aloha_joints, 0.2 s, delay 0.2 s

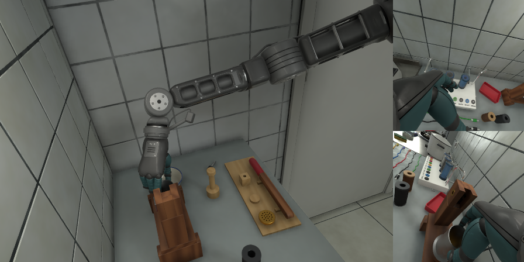R joints 63 25 -47 37 85 -68 -64, 709 -268 174, 0 1 -100, 50 87 0, 32, tips 15 14 125, 15 78 126, 6 43 74, -10 40 66. L joints 34 50 -13 114 69 -90 71, 526 249 382, -10 -67 -74, -88 -29 38, 96, tips 15 12 123, 21 -106 124, 4 -106 125, -13 -107 122. Torso joints 534. Base. Camera 713 205 648, -19 -81 -55, -95 29 -10
[0.587, 0.874, -0.227, 1.982, 1.211, -1.579, 1.239, 1.00, 0.015, 0.012, 0.123, 0.021, -0.106, 0.124, 0.004, -0.106, 0.125, -0.013, -0.107, 0.122, 1.095, 0.437, -0.824, 0.645, 1.480, -1.189, -1.113, 0.33, 0.015, 0.014, 0.125, 0.015, 0.078, 0.126, 0.006, 0.043, 0.074, -0.010, 0.040, 0.066, 0.534, 0.000, 0.000, 0.000]

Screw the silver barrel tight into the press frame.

[0.587, 0.875, -0.227, 1.982, 1.212, -1.579, 1.239, 1.00, 0.015, 0.012, 0.123, 0.021, -0.106, 0.124, 0.004, -0.106, 0.125, -0.013, -0.107, 0.122, 0.961, 0.600, -0.886, 1.068, 1.170, -0.955, -0.294, 0.15, 0.017, 0.030, 0.122, 0.017, 0.061, 0.123, 0.006, 0.043, 0.071, -0.010, 0.040, 0.063, 0.534, 0.000, 0.000, 0.000]
